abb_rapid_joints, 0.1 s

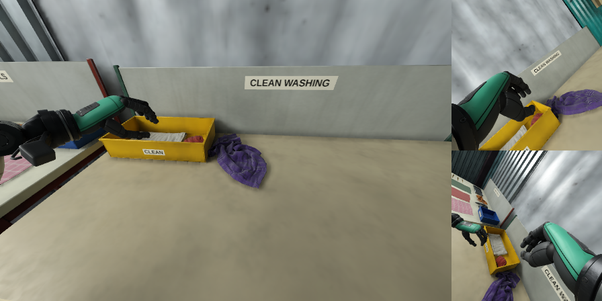R joints 127 35 -59 91 97 -68 19, 478 9 1346, 32 40 -86, 54 67 51, 3, tips 14 38 124, 23 58 127, 4 55 125, -13 56 122, -29 59 110. L joints 18 47 21 128 81 -54 -11, 513 247 1083, 59 -41 -69, -58 39 -72, 27, tips 15 -26 124, 21 -67 126, 4 -67 126, -12 -68 122, -28 -70 109. Torso joints 191. Base. Head 6 24. Camera 177 9 1254, 81 9 -57, 10 -100 -2
T_ROB_R: MoveAbsJ [127.4,34.7,-59.2,91.4,97.0,-68.2,19.3], vmax, fine, tool0;
T_ROB_R: g_MoveTo 3.3;
T_ROB_R: Set_thumb [14.2,37.9,123.9];
T_ROB_R: Set_index [22.7,57.5,126.6];
T_ROB_R: Set_middle [3.8,54.9,125.2];
T_ROB_R: Set_ring [-12.6,56.3,122.2];
T_ROB_R: Set_little [-29.2,59.1,109.9];
T_ROB_L: MoveAbsJ [17.7,47.3,21.4,128.1,80.9,-53.5,-10.8], vmax, fine, tool0;
T_ROB_L: g_MoveTo 26.6;
T_ROB_L: Set_thumb [15.1,-25.9,124.3];
T_ROB_L: Set_index [21.1,-67.4,125.5];
T_ROB_L: Set_middle [3.8,-67.5,125.6];
T_ROB_L: Set_ring [-12.4,-67.9,121.9];
T_ROB_L: Set_little [-27.9,-69.5,109.4];
Set_torso [191.1];
Set_base [0.0,0.0,0.0];
Set_head [5.6,24.1];

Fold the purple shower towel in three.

T_ROB_R: MoveAbsJ [125.1,37.1,-60.6,96.1,94.6,-67.9,22.6], vmax, fine, tool0;
T_ROB_R: g_MoveTo 43.4;
T_ROB_R: Set_thumb [14.5,16.2,123.6];
T_ROB_R: Set_index [22.2,76.9,126.1];
T_ROB_R: Set_middle [3.7,75.0,124.9];
T_ROB_R: Set_ring [-12.6,75.4,121.7];
T_ROB_R: Set_little [-28.5,74.7,109.4];
T_ROB_L: g_MoveTo 26.4;
T_ROB_L: Set_thumb [15.0,-25.3,124.6];
T_ROB_L: Set_index [21.0,-67.7,125.5];
T_ROB_L: Set_middle [4.5,-67.9,125.9];
T_ROB_L: Set_ring [-12.4,-67.7,122.1];
T_ROB_L: Set_little [-27.6,-69.5,109.7];
Set_base [-0.1,0.2,0.0];
